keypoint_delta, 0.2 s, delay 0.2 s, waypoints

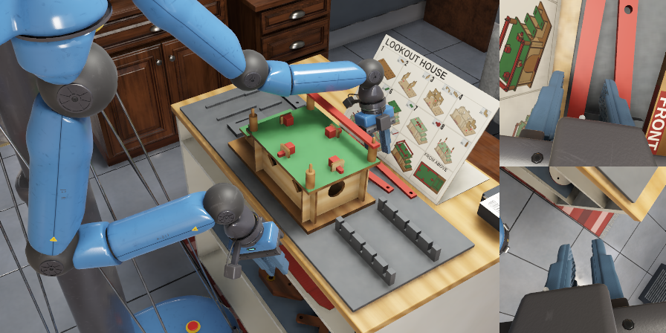R 14 923 767, 42 90 8, 89 -40 -21, 20. L 305 994 1215, 16 96 -25, -87 2 -49, 38. Base. Camera 1063, -3 65 76, 100 5 0

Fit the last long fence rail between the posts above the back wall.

R500500500 L501524499498501502498501502 B500500500
